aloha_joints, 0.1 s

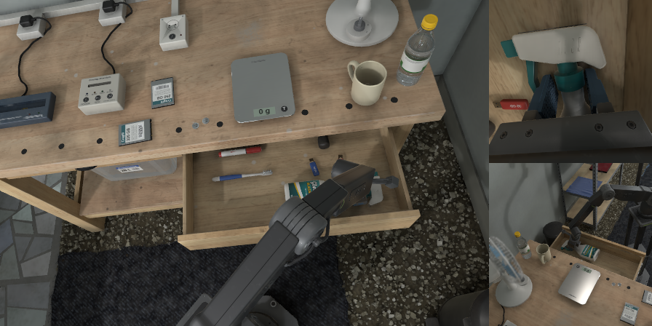R joints 4 65 75 159 -30 59, 555 -23 26, 19 -19 -96, -71 -71 0, 41. Camera 182 -128 1068, 22 37 -90, 65 -75 -15
[0.064, 1.133, 1.303, 2.778, -0.523, 1.022, 0.43]

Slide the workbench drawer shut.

[0.064, 1.094, 1.325, 2.786, -0.540, 1.011, 0.51]
